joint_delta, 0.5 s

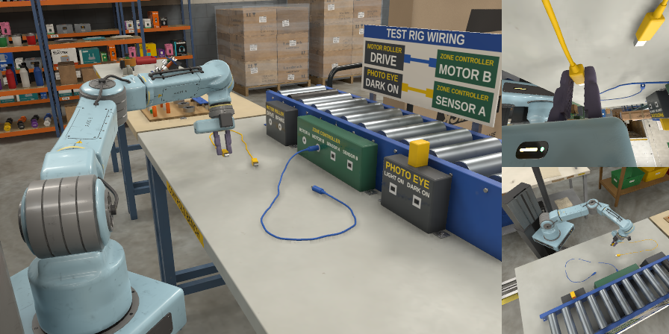R joints -42 78 -85 68 18 118 66, 646 83 57, -23 -25 -94, 74 -67 0, 16. Torso joints 483. Base. Camera -348 -551 448, 81 46 -35, 48 -88 -4

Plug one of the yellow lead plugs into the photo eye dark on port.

R491450495694567276263484 B500500500
